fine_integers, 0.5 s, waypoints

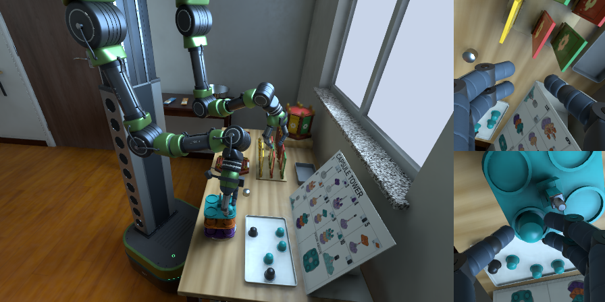R 522 -179 147, 0 0 -100, -28 96 0, 30, tips 0 -24 146, 12 23 147, -12 23 147. L 521 217 203, 9 -9 -99, 67 74 -1, 30, tips 0 24 146, 12 -23 146, -12 -23 147. Base. Camera 809 -675 722, -44 73 -53, 85 53 3
52236,-17945,14690,4375,-31074,-36,3026,0,-2419,14558,1151,2314,14657,-1152,2320,14692,52067,21714,20261,10894,28231,-768,2994,0,2407,14558,1151,-2293,14623,-1151,-2300,14662,0,0,0

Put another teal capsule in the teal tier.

56348,-15256,16071,7402,-30764,-146,2934,0,-2389,14555,1152,2338,14652,-1151,2351,14689,51996,21696,20271,11016,28201,-788,3027,0,2374,14578,1151,-2310,14611,-1151,-2336,14671,-46,-13,-1
